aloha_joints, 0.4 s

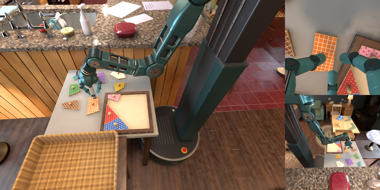R joints -4 15 99 -10 -76 -162, 522 18 819, -1 4 -100, -97 24 2, 30, tips 0 -23 153, 20 12 153, -20 12 153. Torso joints 664. Base. Camera 310 537 1414, -7 -63 -77, -100 9 2
[-0.070, 0.264, 1.720, -0.174, -1.329, -2.830, 0.20, 0.000, -0.023, 0.153, 0.020, 0.012, 0.153, -0.020, 0.012, 0.153, 0.664, 0.000, 0.000, 0.000]

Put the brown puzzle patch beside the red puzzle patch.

[-0.093, 0.533, 1.277, -0.218, -1.150, -2.786, 0.21, 0.000, -0.023, 0.153, 0.020, 0.011, 0.153, -0.020, 0.012, 0.153, 0.664, 0.000, 0.000, 0.000]
